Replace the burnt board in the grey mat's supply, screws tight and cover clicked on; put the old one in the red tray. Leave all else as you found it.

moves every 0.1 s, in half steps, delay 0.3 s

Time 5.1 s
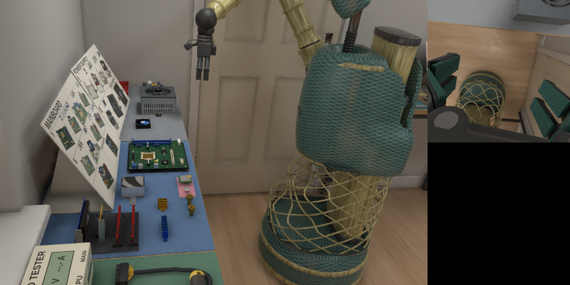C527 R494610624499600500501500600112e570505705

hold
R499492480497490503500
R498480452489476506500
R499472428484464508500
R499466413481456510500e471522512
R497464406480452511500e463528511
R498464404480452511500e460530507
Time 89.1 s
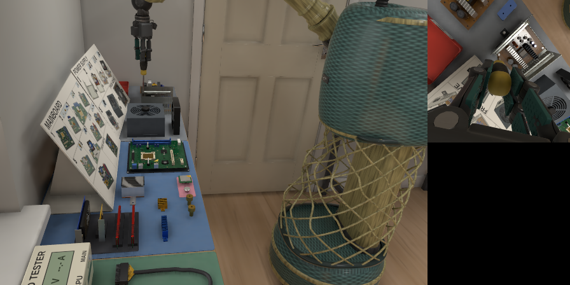C527 R427600649500600500565500424028e536494643

hold
R502502501
R500498500
hold
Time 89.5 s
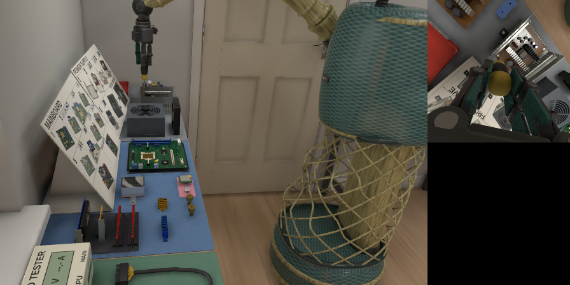C527 R427606649500600500565500424028e536496643

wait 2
R502500501
R502502501
R500504500
R501506498
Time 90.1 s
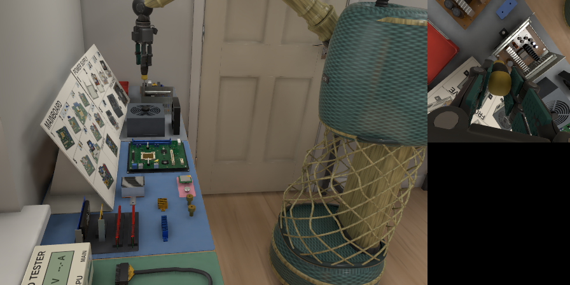C527 R427606649500600500565500424028e535496643

R501506498
R500506500
R500506500
R502506501
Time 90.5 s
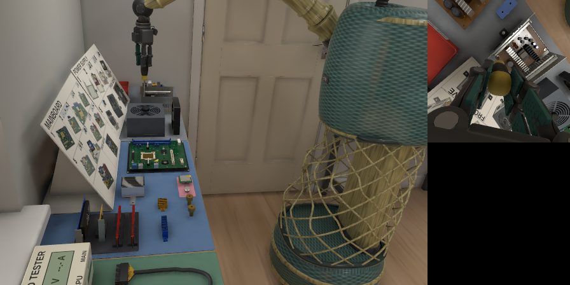C527 R427607649500600500565500424028e535496643

R502506501
R501506498
R500506500
R500500500
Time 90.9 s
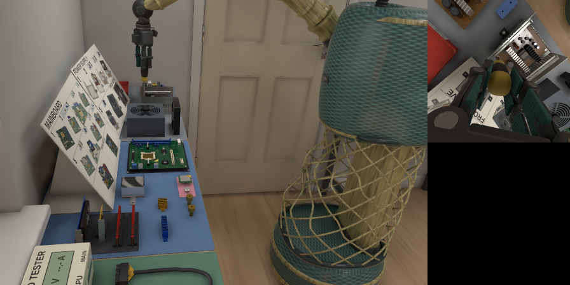C527 R427608649500600500565500424028e535497643

hold
hold
hold
hold
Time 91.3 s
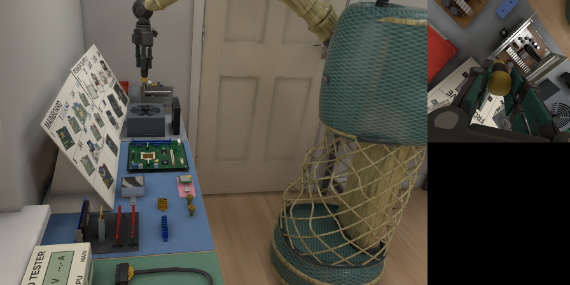C527 R427609649500600500565500424028e535497643

hold
R500504500
R500508500500492500500
R500508500500454500500
R498510504500410500500
R496510505500390500500
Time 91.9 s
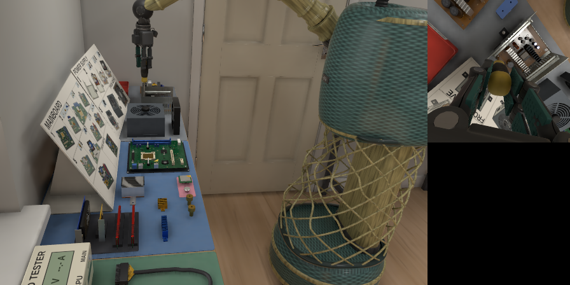C527 R427609649500600500565500424028e534497643

R497510503498388499500
R496510500498386499500e494508567
R494510498498386499500e494514569
R494508498498388499500
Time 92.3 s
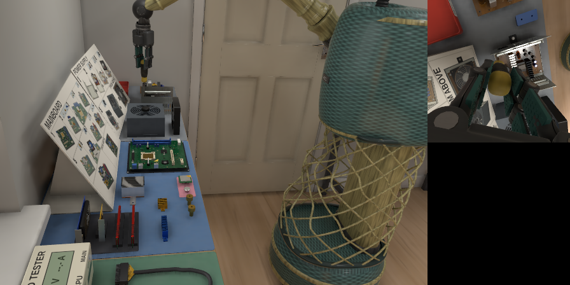C527 R427609649500600501595500470028e534497651

R494508498496388498500
R498508495496386498500
R500508496496386498500
R502508494496386498500e495524560
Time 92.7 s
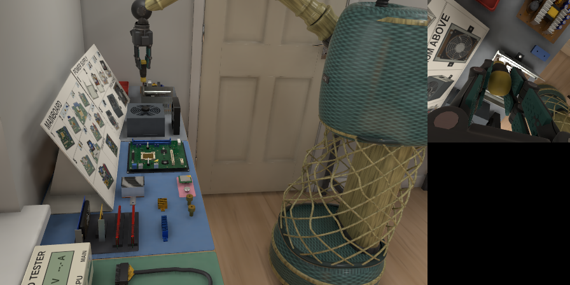C527 R426609650500600501585499552028e533499663

R502508496496386498500
R503508497496386498500
R503508497497386497500
R503510499497386497500
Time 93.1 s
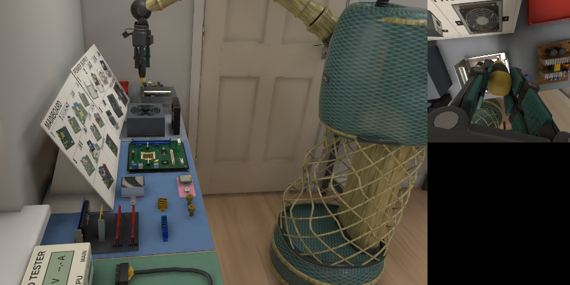C527 R426609649500600502516499599028e532502674

R502510501497388497500e495534550
R502510501497388497500e496536548
R502510501499390497500e496534542
R502510501499392497500
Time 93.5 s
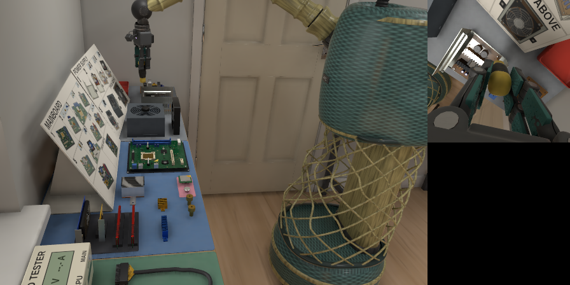C527 R426608648499600501428499570028e532508686

R500510500499392497500
R500510500499392497500
R500510500498394499500e494534530
R500510500498424499500
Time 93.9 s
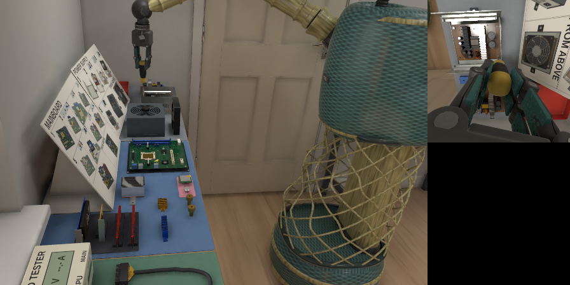C527 R426608648499600501400499504028e531513692

R500510500498468499500
hold
hold
R500500500
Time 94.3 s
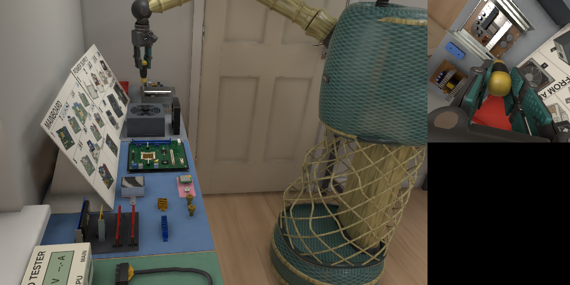C527 R426608648500600501422500438028e531518697

R500490500498508499500
R500488500500546500500
R501488498502584501500
R502492496502602501500e505476478
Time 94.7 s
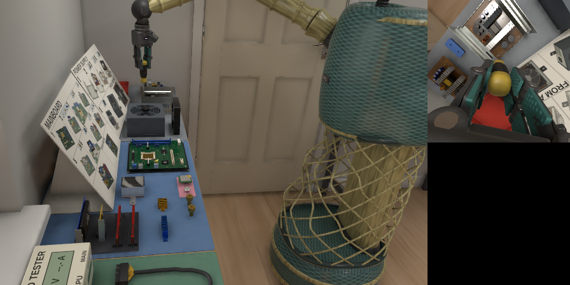C527 R426608648500600501424500435028e531518697

R500496500500606500500
R501498503500606500500
R502496501502608501500
R503496497502610501500e505472467
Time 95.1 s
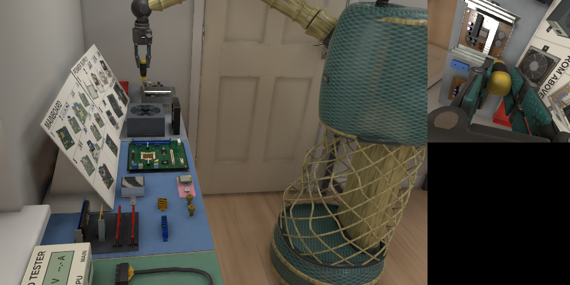C527 R426607648500600500401500483028e532514694

R503494499502610501500
R502498501502610501500
R500496500502612501500e503476460
R502496496500614500500
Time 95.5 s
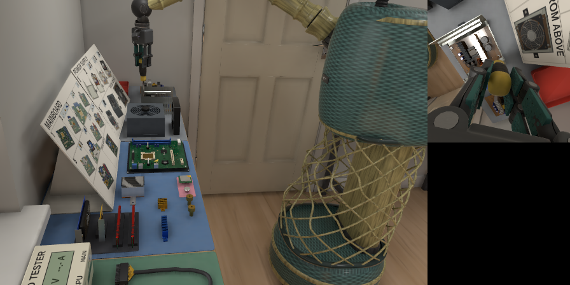C527 R426606648500600500421500561028e533508687

R501496498500612500500
R500496500502612501500
R501496498502610501500
R502496496502612501500e503484450
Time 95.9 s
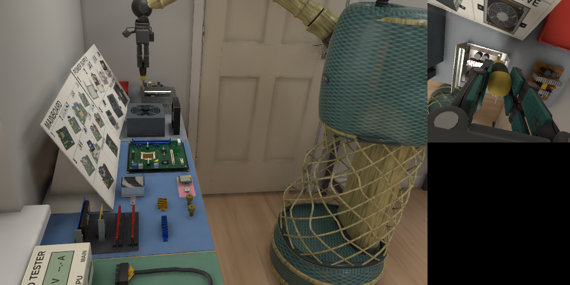C527 R427606648500600500494500600028e533502679

R501496498502612501500
R500496500502612501500
R498496499502612501500
R499496497502612501500
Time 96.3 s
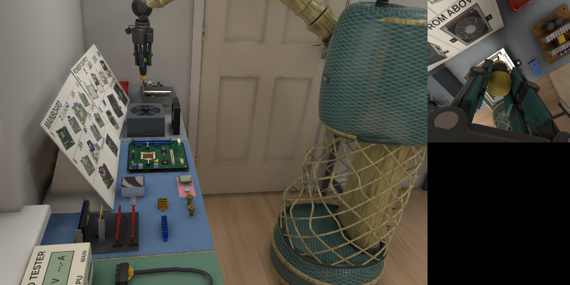C527 R427606648500600500571500570028e534498667

R501496498501612503500e502496447
R500496500501612503500
R499496502500612500500
R498498499500580500500
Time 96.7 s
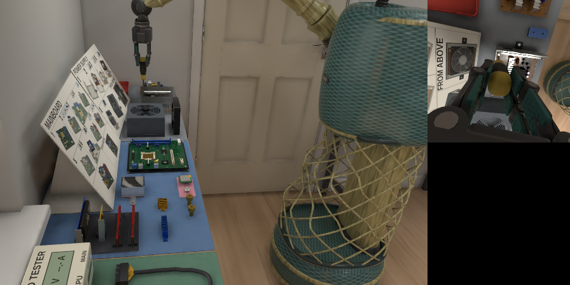C527 R426605648500600500600500492028e535496654

R501500498502532501500
hold
hold
R502506501
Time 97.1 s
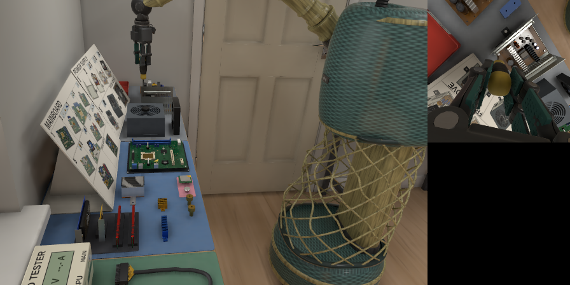C527 R426605648500600500567500426028e535497643

R504514500
R504516500498500499500
R502512501
R502508501
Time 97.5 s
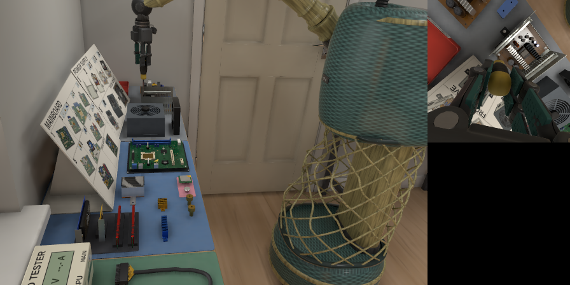C527 R426606648500600501565501424028e535497642

R500506500500492500500
R500504500500452500500
R499504502500410500500
R498504504498392499500e497498566
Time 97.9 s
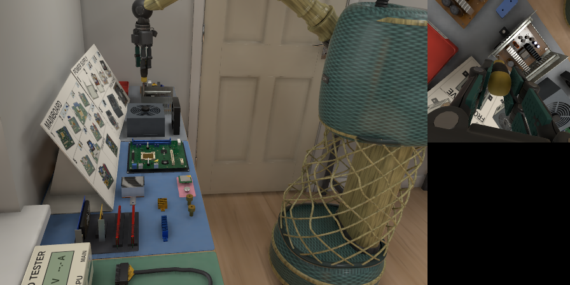C527 R427608648500600500565500424028e535497643

R497504503498388499500
R497504501498388499500
R496504498497388501500
R497504497497386501500
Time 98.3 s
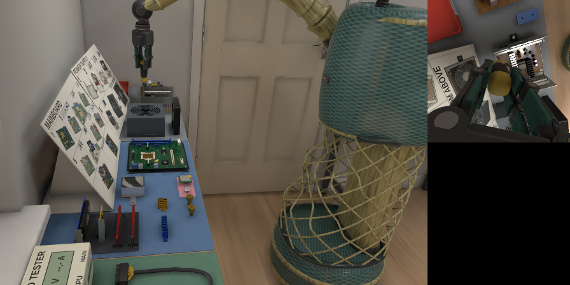C527 R427609649500600501596500470028e534497651

R497504497497386501500e496516563
R497504497497386501500
R499504497496386500500
R500504496496388500500
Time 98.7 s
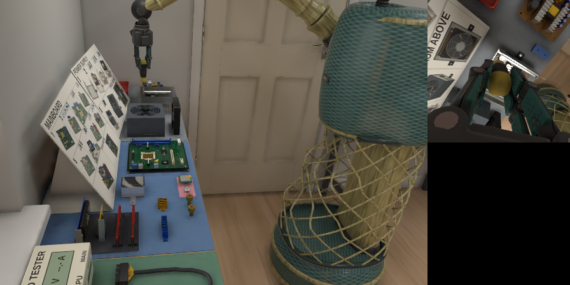C527 R426609649500600501585499552028e533499663

R500504494496388498500e495524559
R502504496496386498500
R503504499494386498500
R503506499494388498500
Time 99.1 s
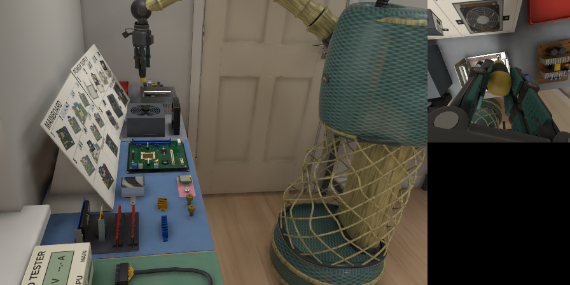C527 R426608648500600502516498599028e533502674

R503506499496388498500
R503506499496388498500e496532546
R502506501496390498500
R500506500497392497500
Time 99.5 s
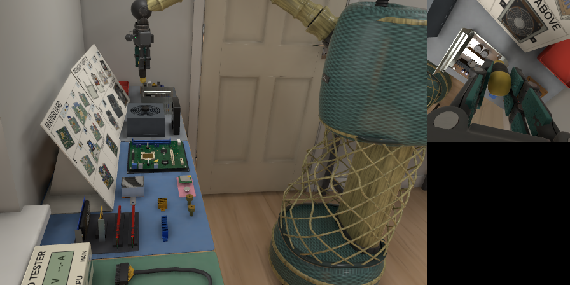C527 R426608648500600501436499577028e532507684

R498506499499392497500e495534533
R502506496498392499500
R501506498497394501500
R501506498497424501500
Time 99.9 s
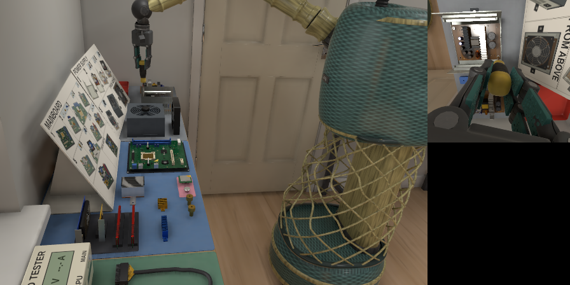C527 R426608648500600500400500504028e531513692

hold
R499506497499494502500
hold
hold
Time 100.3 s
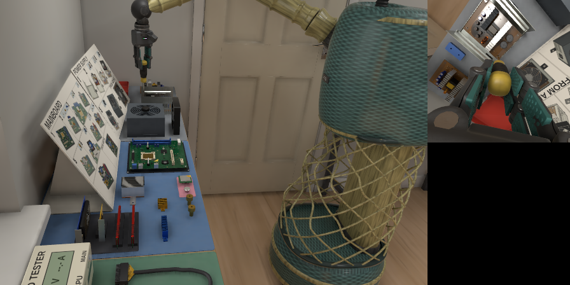C527 R426608648501600500422501437028e531518696

R498498499
R498488499
R498484499499532502500e506492502
R501486498499576502500e506482492
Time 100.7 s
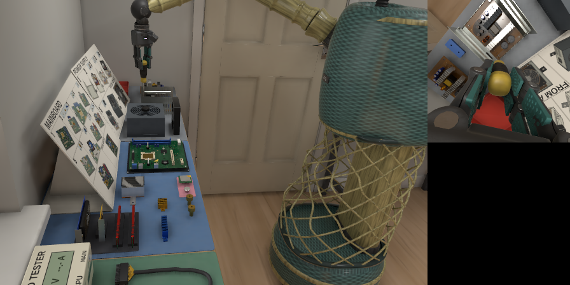C527 R426608648501600501424501435028e531518696

R503494499500602500500e504476480
R503498499502606501500
R502498501502606501500
R502494501502606501500e503474471
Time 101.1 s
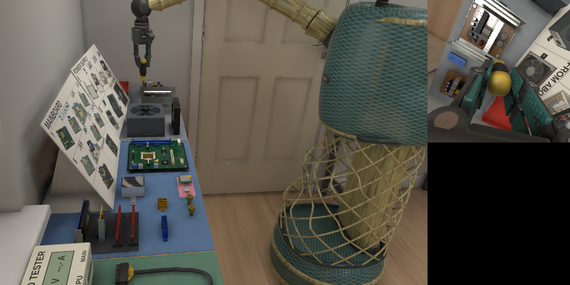C527 R426606648500600500405500468028e531516696

R501494498502608501500
R501496498500610500500
R501498498500610500500
R500496500502612501500e503476460
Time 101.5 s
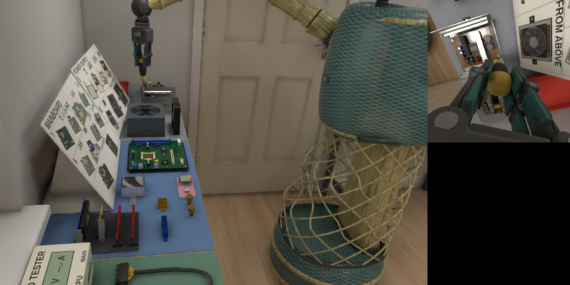C527 R426606648500600500412500547028e532510690

R500496500502612501500
R500496500500614500500
R500496500500612500500
R500496500502612501500e502482453
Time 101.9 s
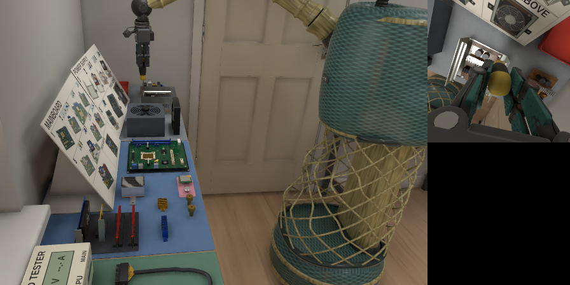C527 R426605648500600500477500597028e533504681

R502496501502612501500
R501496503502612501500
R501496503502612501500
R502496501500612500500
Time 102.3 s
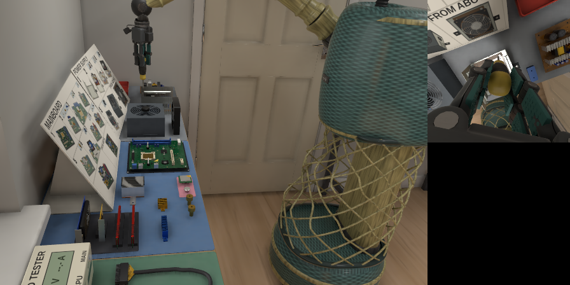C527 R426605648500600500559500581028e534499671

R503496499500612500500e503492450
R503496499502612501500
R503496499502612501500
R503496497502612501500
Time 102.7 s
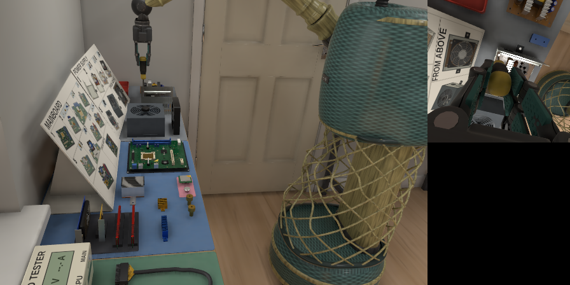C527 R426605649500600500600500509028e535496659

R503498499502592501500
R501498498502546501500
R500500500500512500500
hold
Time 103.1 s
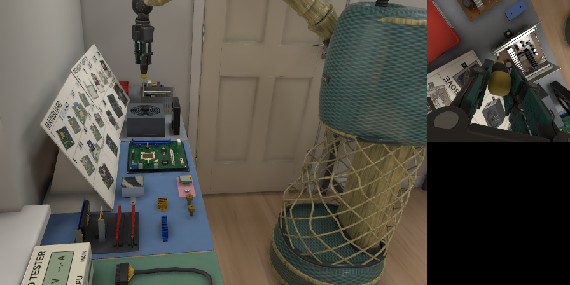C527 R427604648500600500573500432028e535495646

hold
R503508499
R504516502
R504518502
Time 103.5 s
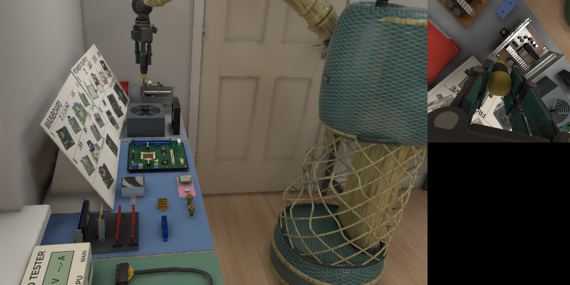C527 R427604648500600500565500424028e536496643

R502512501e496504509
R500508500
R500506500500492500500
R500504500500452500500
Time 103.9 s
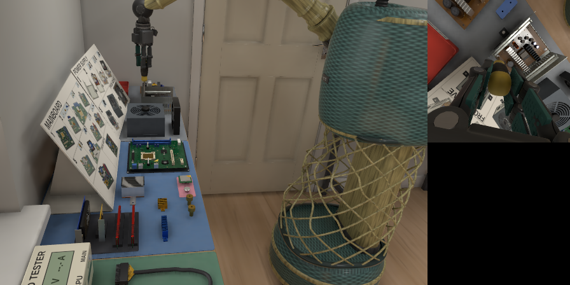C527 R427608648500600500565500424028e535496643

R499502502500410500500
R498502504498392499500
R497502503496388498500
R496504500498386499500e494510567
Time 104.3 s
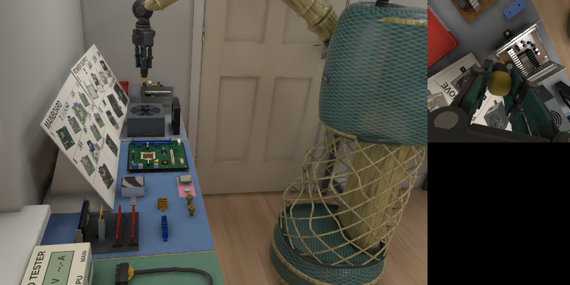C527 R427609648500600501582501442028e535497646

R496504498498386499500
R496504498498388499500
R497504497498388499500
R498504495498388499500e495520560
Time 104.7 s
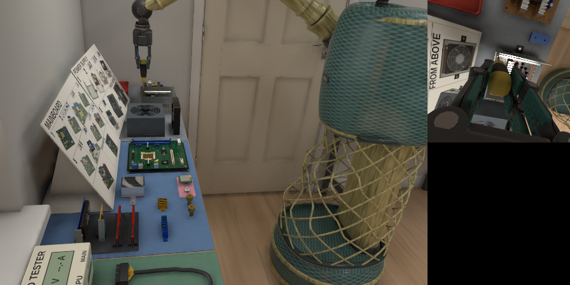C527 R426608649500600501597500523028e534498658

R500504496496386498500
R502504496496386498500
R502504496496388498500
R502504494496388498500
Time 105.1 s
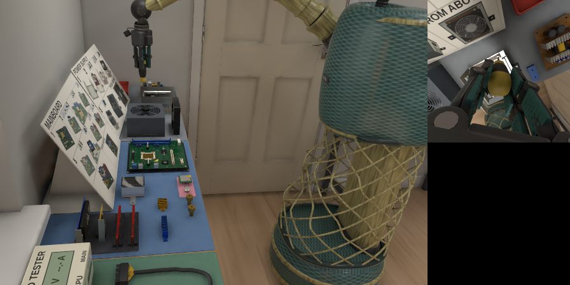C527 R426608648500600502546498589028e533501669

R503504497496386498500e496528557
R503504499496386498500
R502504501495388496500
R502504501497390497500
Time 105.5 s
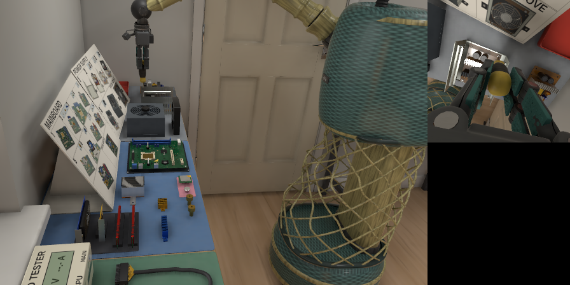C527 R426608648499600502463498593028e532504679

R503504499496392498500e496532542
R503504499498392499500
R500504500499392497500
R500504500499392497500e494534530
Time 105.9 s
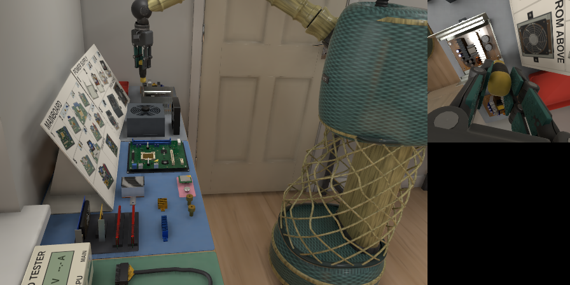C527 R426608648499600501406499534028e532510689

R501504498498394499500
R500504500498424499500
R500504500498468499500
hold
